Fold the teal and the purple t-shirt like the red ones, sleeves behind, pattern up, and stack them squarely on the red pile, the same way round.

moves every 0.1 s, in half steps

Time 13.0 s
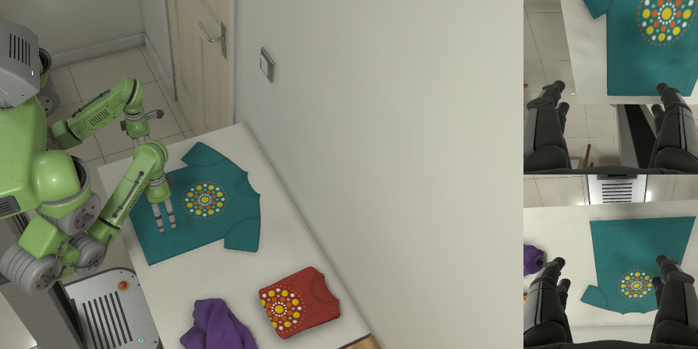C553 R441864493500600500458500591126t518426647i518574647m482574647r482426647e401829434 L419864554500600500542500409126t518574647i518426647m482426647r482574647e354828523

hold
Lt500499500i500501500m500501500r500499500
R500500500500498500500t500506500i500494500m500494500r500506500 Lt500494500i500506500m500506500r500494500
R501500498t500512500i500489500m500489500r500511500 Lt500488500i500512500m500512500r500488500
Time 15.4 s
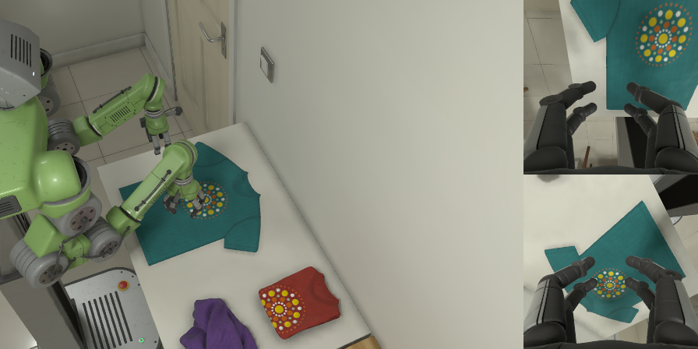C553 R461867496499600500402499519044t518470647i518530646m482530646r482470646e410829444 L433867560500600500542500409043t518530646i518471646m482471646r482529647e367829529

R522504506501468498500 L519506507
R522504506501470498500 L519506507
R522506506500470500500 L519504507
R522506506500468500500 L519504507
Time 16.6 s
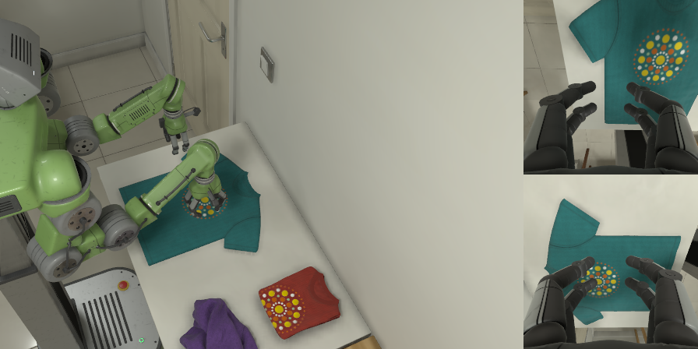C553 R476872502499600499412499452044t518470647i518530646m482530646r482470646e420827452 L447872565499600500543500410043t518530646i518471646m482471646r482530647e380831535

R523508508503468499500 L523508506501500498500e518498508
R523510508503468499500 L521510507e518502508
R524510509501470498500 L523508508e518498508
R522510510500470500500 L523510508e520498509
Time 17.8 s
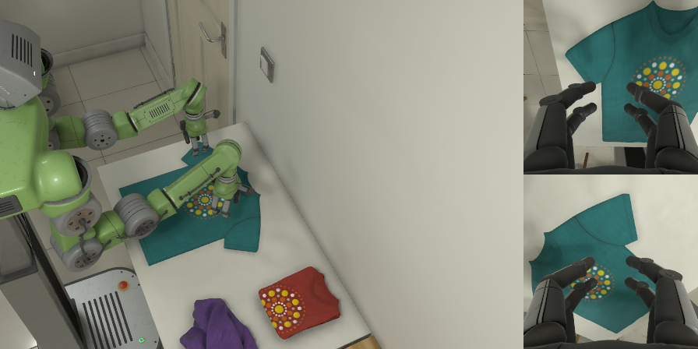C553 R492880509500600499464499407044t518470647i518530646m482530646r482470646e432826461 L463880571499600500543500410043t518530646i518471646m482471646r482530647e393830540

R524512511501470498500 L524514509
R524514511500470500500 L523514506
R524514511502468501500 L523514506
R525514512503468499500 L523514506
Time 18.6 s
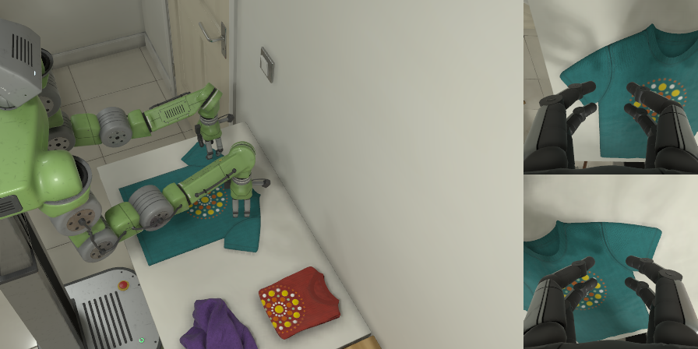C553 R503889515500600499509499400044t518470647i518530646m482530646r482470646e441825467 L474889575499600500543500410043t518530646i518471646m482471646r482530647e403831544

R526542516500470500500 L527542508
R524544515501470498500 L527542508
R522542515503472499500 L525542507
R517538515503476499500 L523538506
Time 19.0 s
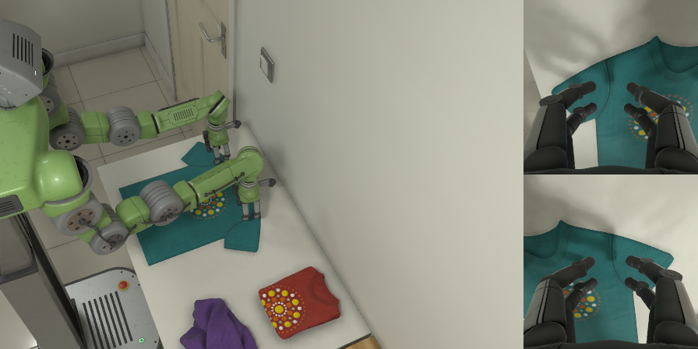C553 R509898519499600500530500405044t518470647i518530646m482530646r482470646e447825471 L481899577499600500543500410043t518530646i518471646m482471646r482530647e409832546

R515532511501480498500 L520532505
R511526510501484498500 L516526503
R510520507501486498500 L513520501
R508514506501490498500 L508516502
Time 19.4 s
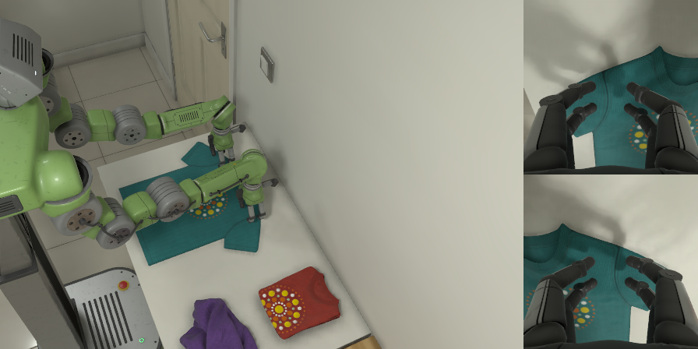C553 R511904521500600499541499409044t518470647i518530646m482530646r482470646e451825474 L484904577499600500543500410043t518530646i518471646m482471646r482530647e413832548

R503510503500494500500 L504510500
R502506501500496500500 L502504501
L500500500
hold
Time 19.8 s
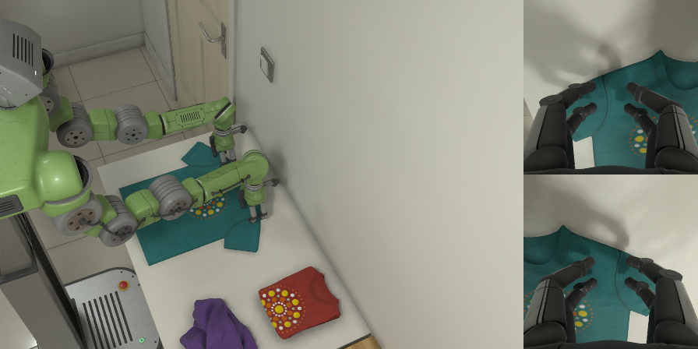C553 R512905521500600499543499410044t518470647i518530646m482530646r482470646e453824476 L485906578500600500543500410043t518530646i518471646m482471646r482530647e414832548

hold
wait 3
R497498497 L496498498
R495496496 L497496497
L497496497
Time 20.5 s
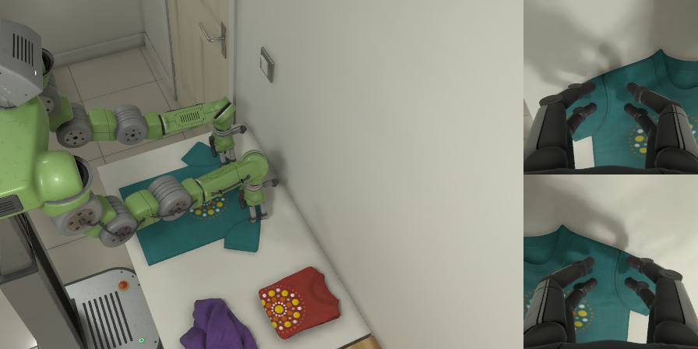C553 R512905521500600499543499410044t518470647i518530646m482530646r482470646e452824475 L485906577500600500543500410043t518530646i518471646m482471646r482530647e414832548

hold
hold
hold
R498500499 L498500499
R496504498 L496504498
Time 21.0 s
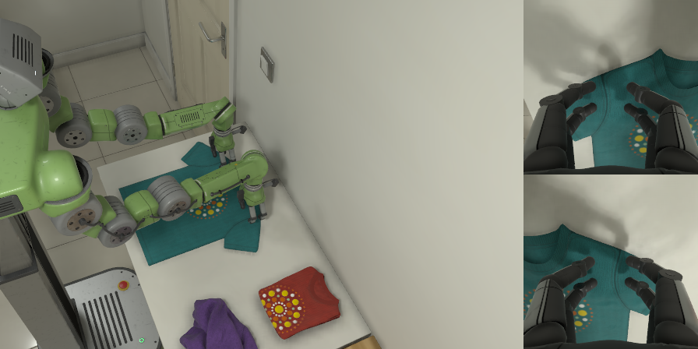C553 R512905521500600499543499410044t518470647i518530646m482530646r482470646e452824475 L485906577500600500543500410043t518530646i518471646m482471646r482530647e414832548

R496506498 L496508498
R497510497 L496510498
R497510497 L496510498
R495512496 L496510498
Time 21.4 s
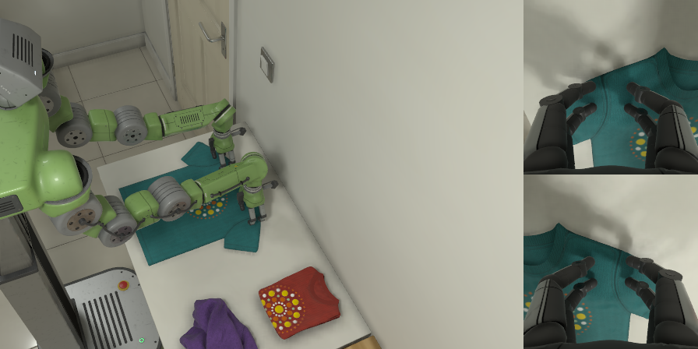C553 R512908521500600499543499410044t518470647i518530646m482530646r482470646e452825475 L484908577500600500543500410043t518530646i518471646m482471646r482530647e414833548

R495512497 L495512497
R495512497 L495512496
R496508498 L497508497
R496504498 L498504499
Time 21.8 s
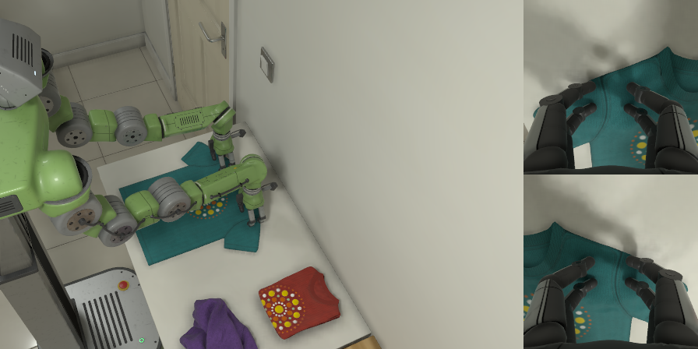C553 R511910521500600500543500410044t518470647i518530646m482530646r482470646e452826475 L484910577500600500543500410043t518530646i518471646m482470646r482529647e414834548

Lr500501500
R499504497 L496504498
hold
Rr500499501 Li500499500m500499500r500501500
R496502498500500500500t500503500i500498501m500498501r500502501 Lt500498500i500502500m500502500r500498500
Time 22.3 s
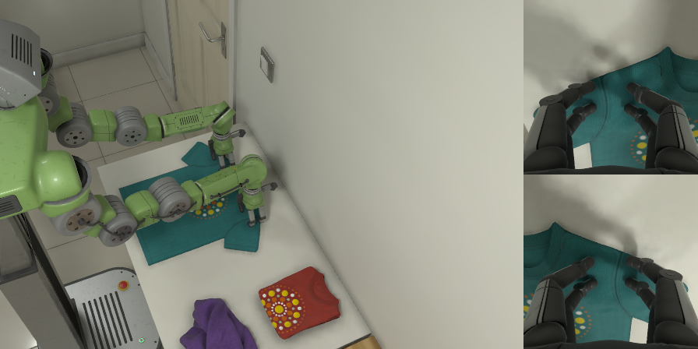C553 R511910521500600500543500410044t518470647i518530646m482530646r482471646e452826475 L484910577500600500543500410043t518530646i518471646m482470646r482529646e414834548

Rt500505500i500496500m500496500r500504500 Lt500495500i500504500m500504500r500496500
R497502501t500505500i500495500m500495500r500505500 L498504495
R497504501t500505500i500495500m500495500r500505500 Lt500495500i500504500m500504500r500496500
R495502502t500505500i500495500m500495500r500505500 L499504493t500495500i500504500m500504500r500496500
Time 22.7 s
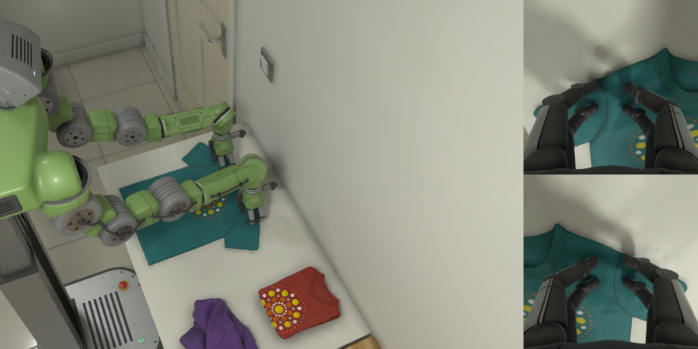C553 R511910522500600500543500410033t518476647i518525647m482525646r482475647e452826476 L484910577500600500543500410034t518525647i518475646m482474646r482526646e414834548

R495502502t500505500i500495500m500495500r500505500 L499504493t500495500i500504500m500504500r500496500
R495502502t500505500i500495500m500495500r500505500 L501504494t500495500i500504500m500504500r500496500
R495502502t500506500i500495500m500495500r500505500 L499504493t500495500i500504500m500504500r500496500
R494502504t500506500i500495500m500495500r500505500 L499504493t500495500i500504500
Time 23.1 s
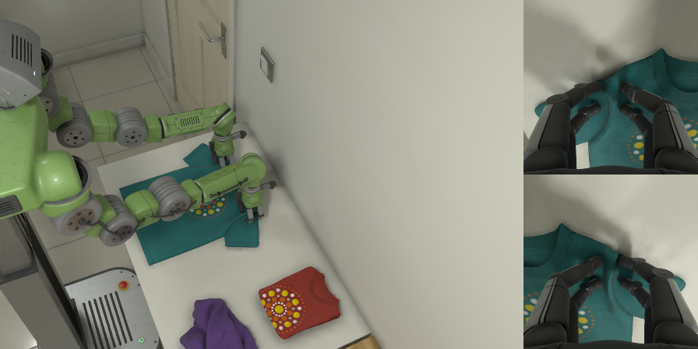C553 R510910523500600500543500410022t518481647i518519647m482520646r482480647e452826476 L485910575500600500543500410024t518520647i518479646m482478646r482521646e414834548

R496502505t500506500i500495500m500495500r500505500 L499504493t500495500i500504501m500504501r500496501
R497502503t500506500i500495500m500495500r500505500 L499504493t500495500i500504501
R495502502t500506499i500495500m500495500r500505500 L499504493t500495500i500505500m500504500r500496500
R495502502t500506499i500495500m500495500r500505500 L499504493t500494500i500506500m500505500r500495500
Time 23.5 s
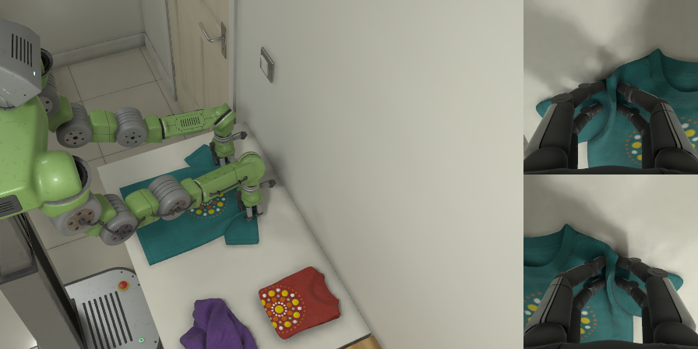C553 R510910524500600500543500410010t518488647i518513647m482514647r482485647e452826477 L486910574500600500543500410015t518515647i518484647m482482647r482516646e414833547

R495502502t500506500i500495500m500495500r500505500 L499504493t500494500i500506500m500505500r500495500
R495502502t500505500i500495500m500495500r500505500 L499504493t500494500i500505500m500505500r500496500
R495502502t500505500i500495500m500495500r500505500 L498504495t500494500i500506500m500505500r500495500
R495502502t500506500i500494500m500495500r500506500 L498504495t500494499i500506499m500505500r500495500
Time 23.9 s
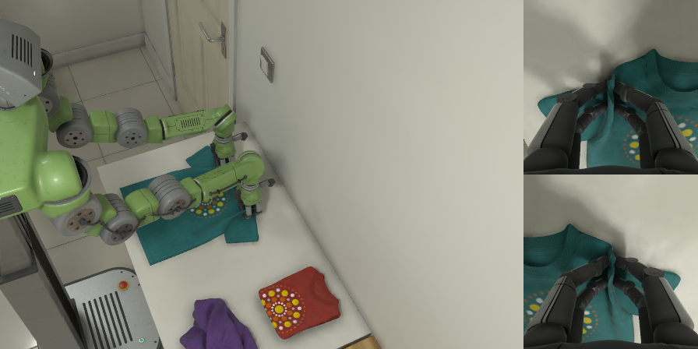C553 R509910525500600500543500410003t518492648i518511648m482509647r482490647e452826477 L486910573500600500543500410004t518509648i518489647m482487647r482511647e414833547

Rt500507499i500493499m500495500r500506500 Li500506499m500505500
R496504498t500502499i500497499m500494500r500507500 Lt500499499i500507499m500505500r500495500
Rm500492499r500508499 Li500502499m500506500r500495500
Rt500505498i500494498m500495498r500505498 Lm500506500r500494500
Rt500516493i500479490m500480489r500520489 Lm500507499r500496499
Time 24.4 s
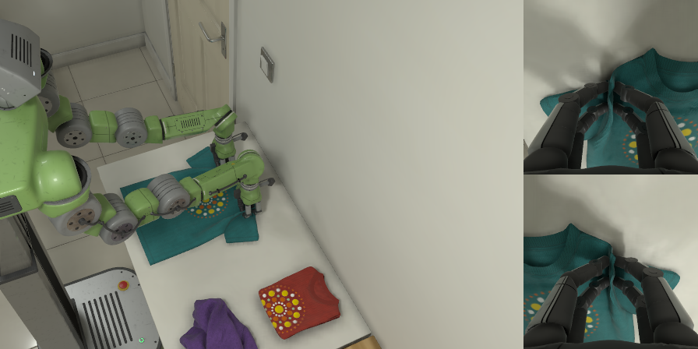C553 R509909525500600500543500410003t518492648i518511648m482509649r482492649e452825478 L486910573500600500543500410003t518509647i518490647m482490648r482509648e415833546

Rt500526485i500465478m500465477r500534477 Lt500493497i500511496m500511495r500489495
Rt500533478i500456467m500456467r500543467 Lt500482491i500527486m500527485r500473485
Ri500456468m500457468 Lt500472483i500539473m500539472r500461472
Lt500470481i500542470m500542469r500458469
R499502497
R499500497 L496500498
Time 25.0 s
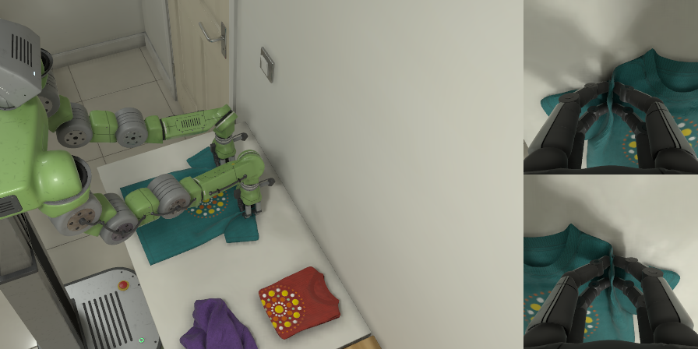C553 R509910525500600500543500410000t518494648i518510648m482509648r482492648e452825478 L486910573500600500543500410001t518508647i518491647m482492647r482508647e415833547

R497496497 L496496498
R497488497501500498500e494510495 L497490501501500498500e502498501
R497480497502500496500e495508496 L497482501502500496500e492506498
R497474497502500496500e492502494 L496474498502500496500
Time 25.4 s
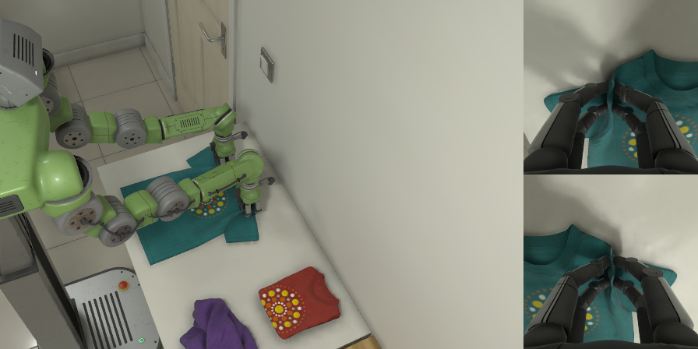C553 R509907525501600500543500410000t518494648i518510648m482509648r482492648e450827476 L486908573501600500543500410001t518508647i518491647m482492647r482508647e413834546

R496468498503500495500e490504493 L495468496503500495500
R496466498503500495500 L496464498503500495500
R497462497503500493500 L498462499503500493500
R499460497505500489500 L498460499505500489500
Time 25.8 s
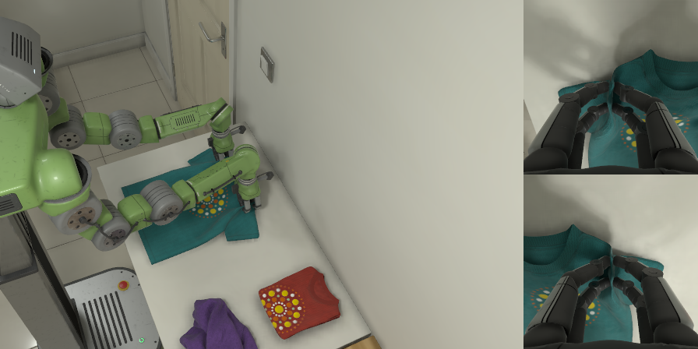C553 R509900525506600503543500410000t518494648i518510648m482509648r482492648e447828474 L486900573506600502543500410001t518508647i518491647m482492647r482508647e410834545

R499458497507500485500 L499456497507500485500
R497454497508500484500 L500454496509500484500
R498452495509500480500 L498452495511500481500
R499454493511500476500 L498454495511500476500
